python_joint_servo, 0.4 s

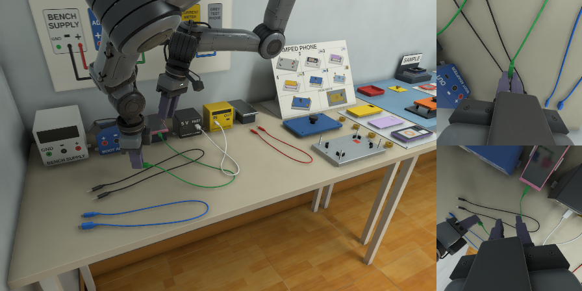R joints 8 11 -30 101 -63 -80 116, 415 -62 157, 29 8 -95, -33 -93 -17, 29. L joints 61 21 -104 72 -48 -15 -35, 468 83 69, 7 -16 -98, -14 98 -17, 8. Torso joints 622. Base. Camera 173 738 543, 8 -85 -52, -99 -10 1
right.servo_j([0.137, 0.197, -0.516, 1.764, -1.099, -1.396, 2.018])
right.gripper.move(0.029)
left.servo_j([1.063, 0.362, -1.817, 1.264, -0.843, -0.264, -0.604])
left.gripper.move(0.008)
torso.move(0.622)
base.move(0.000, 0.000, 0.000)

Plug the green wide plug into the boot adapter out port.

right.servo_j([0.169, 0.403, -0.580, 1.834, -1.023, -0.954, 1.814])
left.servo_j([0.987, 0.577, -1.736, 1.509, -0.536, -0.216, -0.678])
left.gripper.move(0.000)
